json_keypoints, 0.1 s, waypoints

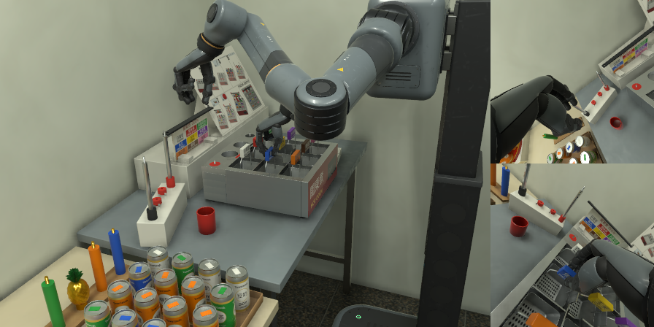R 421 27 181, 2 -3 -100, 100 6 2, 8, tips 17 35 124, 25 60 124, 6 58 125, -14 42 57. L 507 289 420, 0 0 -100, -100 3 0, 28, tips 17 -25 124, 25 -69 124, 6 -69 125, -13 -40 66. Base. Camera -81 1285 741, 39 -83 -40, -91 -40 -5
{"right": {"points": [418.7, 31.2, 300.9, 407.0, 26.6, 180.8, 434.7, 28.4, 181.2], "thumb": [16.5, 34.7, 123.7], "index": [24.7, 59.9, 124.2], "middle": [5.6, 58.0, 124.7], "ring": [-13.5, 42.4, 56.9]}, "left": {"points": [507.5, 288.9, 540.4, 483.2, 289.3, 420.5, 530.8, 288.0, 420.3], "thumb": [16.5, -24.6, 123.7], "index": [25.5, -68.7, 124.4], "middle": [5.6, -68.9, 124.5], "ring": [-13.1, -40.0, 66.4]}, "base": [0.0, 0.0, 0.000]}

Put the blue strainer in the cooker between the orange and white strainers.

{"right": {"points": [418.7, 30.8, 299.7, 409.1, 26.4, 179.6, 432.1, 27.9, 180.0], "thumb": [16.5, 36.2, 123.2], "index": [24.7, 59.5, 124.2], "middle": [5.6, 57.6, 124.2], "ring": [-13.2, 41.1, 58.3]}, "left": {"points": [507.9, 288.2, 540.9, 484.1, 289.0, 420.9, 531.3, 287.6, 420.9], "thumb": [16.6, -25.4, 123.8], "index": [25.8, -68.0, 124.4], "middle": [5.6, -69.1, 124.4], "ring": [-13.3, -40.6, 65.7]}, "base": [0.0, 0.0, 0.001]}
